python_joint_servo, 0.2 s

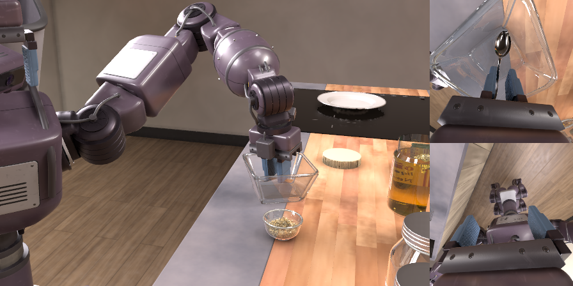R joints 155 50 -74 100 -44 101 -89, 459 25 325, 0 0 -100, 0 -100 0, 94. L joints 79 140 -68 127 -72 75 125, 404 551 58, -4 15 -99, 91 41 3, 20. Torso joints 143. Camera 1178 -25 469, -82 45 -34, 48 88 0
right.servo_j([2.697, 0.868, -1.296, 1.740, -0.772, 1.755, -1.561])
right.gripper.move(0.094)
left.servo_j([1.385, 2.447, -1.186, 2.214, -1.262, 1.303, 2.179])
left.gripper.move(0.020)
torso.move(0.143)

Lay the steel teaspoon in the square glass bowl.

right.servo_j([2.696, 0.868, -1.296, 1.740, -0.772, 1.755, -1.561])
left.servo_j([1.388, 2.453, -1.165, 2.205, -1.245, 1.325, 2.170])
